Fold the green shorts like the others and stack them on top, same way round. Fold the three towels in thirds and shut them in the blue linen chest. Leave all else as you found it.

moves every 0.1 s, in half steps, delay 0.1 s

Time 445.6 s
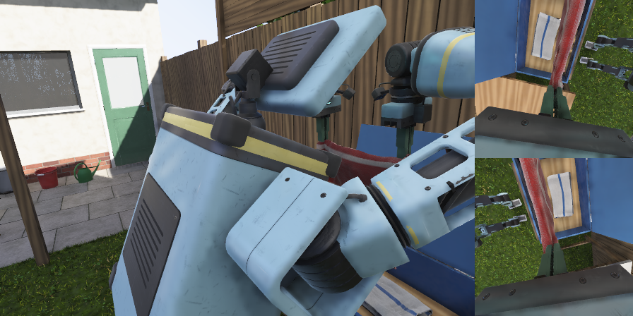C516 R592550406507600503588493547002e593510328 L563550461506600504412507453004e499509504

R507552496501502498500 L511552501501502498500
R508552498501502498500 L511552501503504497500
R508552500501502498500 L511552501
R506550500501502498500 L511550503501502498500
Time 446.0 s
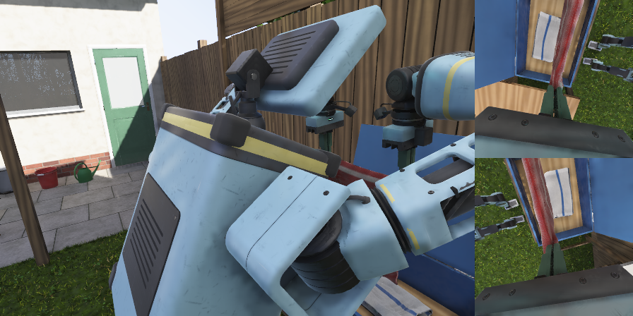C516 R594562406509600504589490546002e595515326 L565562461508600505411510455004e500514506

R504548499501502498500 L509550502501502496500
R502548499501502498500e505514496 L507548502e504516507
R502548501501502498500e505512496 L505546503501502498500
R504546501501504498500 L507546502
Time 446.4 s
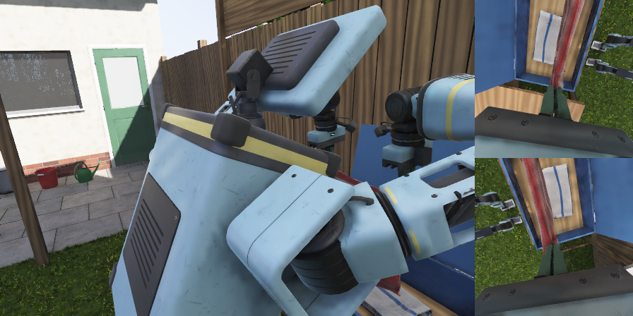C516 R595573406510599505589489544002e598519325 L567573461510599505411512456004e502518508

R504548501 L507546504501502498500
R505546503501502498500 L507546504
R504546501501502498500 L509546503501502498500
R507548502501502498500 L509548503501502498500
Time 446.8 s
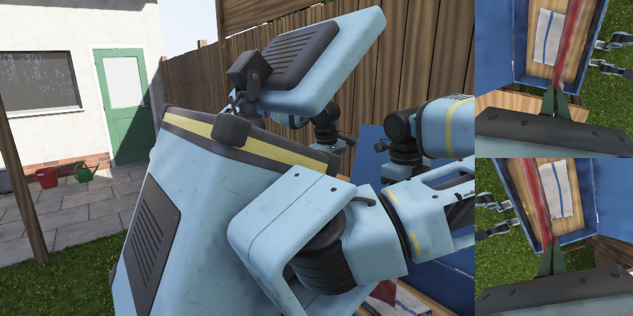C516 R596584406512599505590487542002e599524326 L569584462512599506411513457004e504523509

R510550505501500498500e506518507 L512550505e509520503
R513548509501500498500e507516508 L515548508501500498500e508514500
R517542509501500498500e506516507 L516542510501500496500
R522534512501500498500 L520534513501500496500
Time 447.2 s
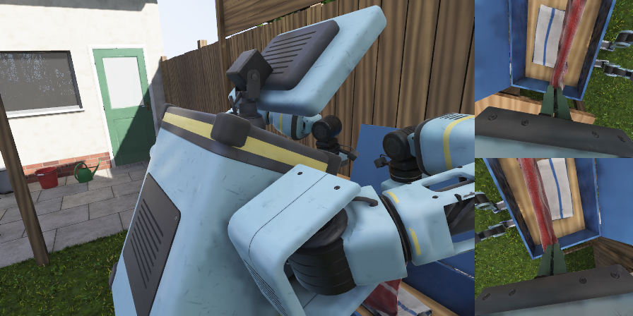C516 R598594407514599506590485542002e601528327 L571595463513599507410515458004e506528509

R525526515503500495500 L526526517501500496500
R529522519503500495500 L530522518503500495500
R534520521503500495500 L534520521503500495500
R538522522501500496500 L537524520503500495500
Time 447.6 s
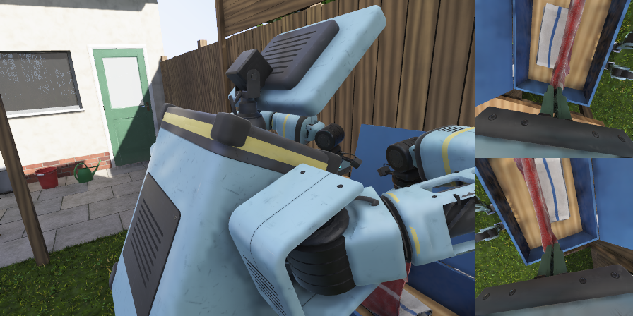C516 R602601410516598508589482542002e602532330 L576600466516598507411517458004e508531509

R542526521501500496500 L542526521503500495500
R544528520503500495500 L544528520
R543528518503500495500 L544528520501500496500
R539528518503500495500e501510518 L539528518503500495500
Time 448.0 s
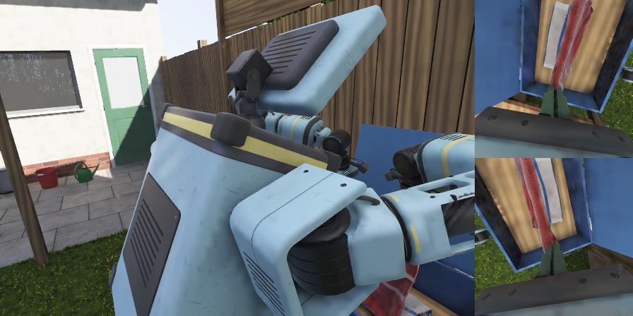C516 R612607415519598509588479542002e603536334 L586607471519598509411521458004e512536508

R537526518e501512518 L534526517503500495500
R534524517501502498500e502516520 L534526517
R532528516501500498500 L532528516501500498500
R529526514503500495500 L529524514503500495500e514512490
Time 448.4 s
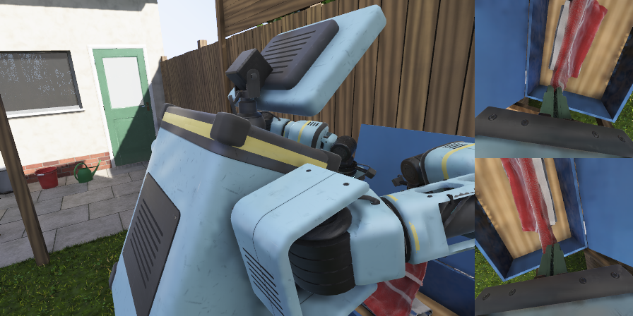C516 R620613419521597510588477541002e604539339 L594613475521597510412523459004e516541505

R525522513 L526522511e515508487
R514514506 L515514508
hold
L500500500
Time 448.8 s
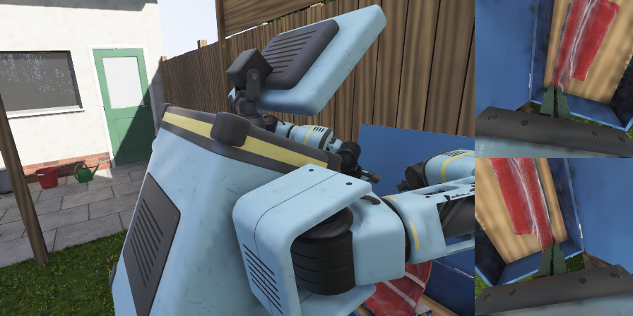C516 R626618422523597511588475541002e604542342 L599618478523597511412525459004e519543503

hold
R500500500
hold
hold
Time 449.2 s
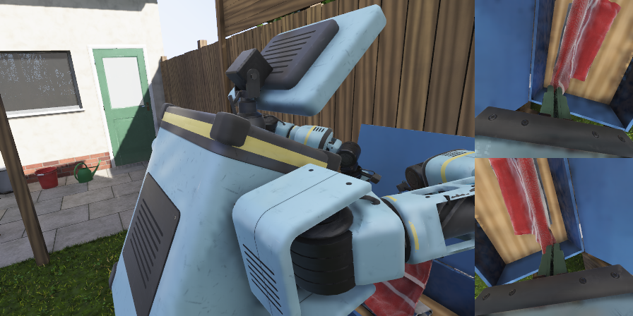C516 R625618422523597511588474541002e604542341 L599618478523597511412526459004e519543503

hold
hold
hold
R501514504501502498500 L506514507501502498500
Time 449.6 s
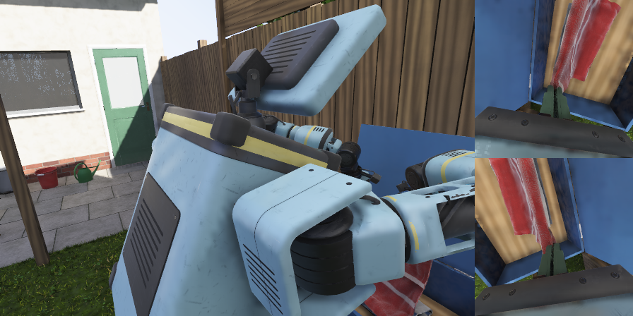C516 R625618422523597511588474541002e604542341 L599618478523597511412526459004e519543503

R502528508501504496500 L514528512501504496500
R503534510501506496500 L517536514501506496500
R505532509501506498500 L517532514501506496500
R506532507501506498500 L516532510501506496500
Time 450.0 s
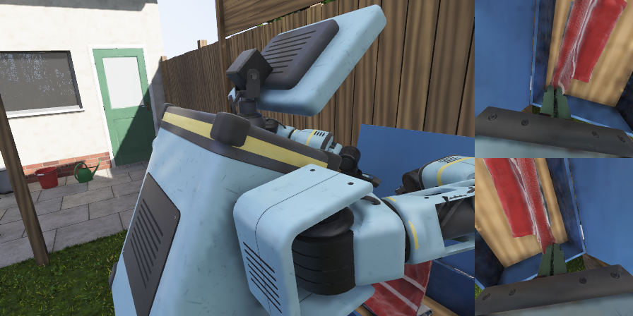C516 R626623423525596511588472538002e604545344 L601623480525596511412527462004e519547503

R508532506503504495500 L516530510503504495500
R510532505503502495500 L513532509
R512532505501502496500 L512532507501500496500
R514530504501500496500 L514532504503502495500
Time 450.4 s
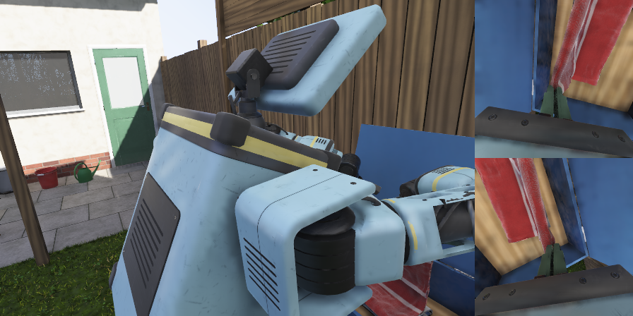C516 R627629424528595511589470536002e604549346 L604629482528595511411530465004e521552502

R516530506503500495500 L516530506503500495500
R523528508504500493500e498514513 L523528508503500491500e511514488
R526528509505500488500 L524526511505500488500
R510528505505500488500 L510528505505500488500
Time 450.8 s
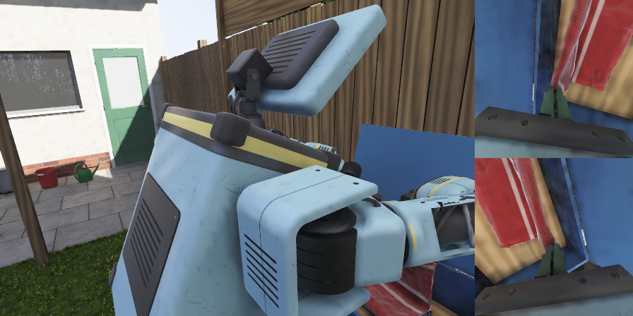C516 R631637426532594513587466535002e603553348 L609637483532594513413535466004e523556500

R493530496503500491500 L493530496503500491500
R483524493502500493500 L483524493502500493500
R481518491503500495500 L481516493503500495500
R481514491503500495500 L477514494503500495500
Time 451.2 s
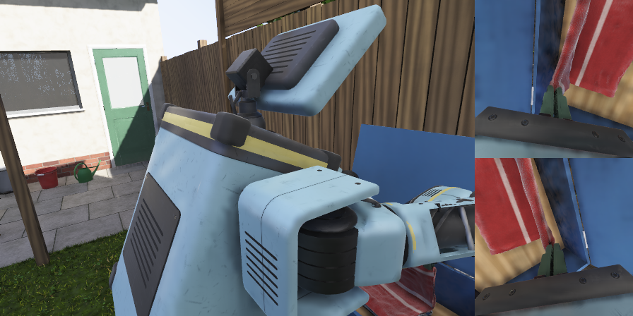C516 R631643426539591515585459534002e603557349 L608643483539591515415542467004e522559500

R479514492501500496500 L477516492
R474518491501500496500 L476520490501500496500
R472524490501500496500 L474522491503500495500
R471526488501500496500e500510500 L472526490503500495500
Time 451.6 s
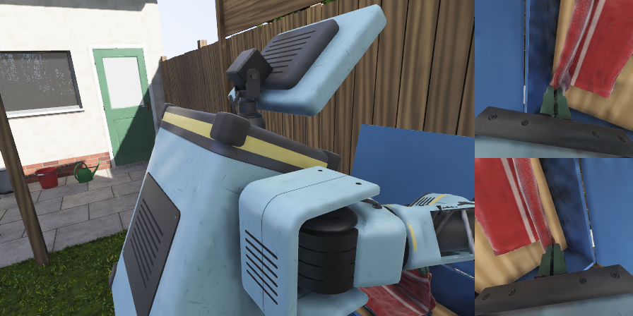C516 R626646424542589517583455533002e603558347 L603646481542589516417545467004e519560503

R471526488503500495500 L471526488e492508507
R472526490 L469526488501498498500
R474526489501502498500 L472524490501500496500
R471528488 L472528490501500498500
